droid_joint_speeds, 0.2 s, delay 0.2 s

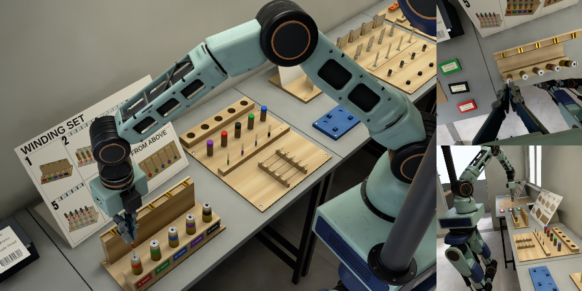R joints -48 45 21 83 -18 55 64, 305 507 194, 1 0 -100, 18 -98 0, 3. Torso joints 428. Base. Camera -303 677 1049, 60 -39 -70, -54 -84 1

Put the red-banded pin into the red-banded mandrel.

[0.02, 0.05, 0.01, 0.02, 0.02, -0.08, -0.01, 1.00, 0.000, 0.000, 0.000, 0.00]
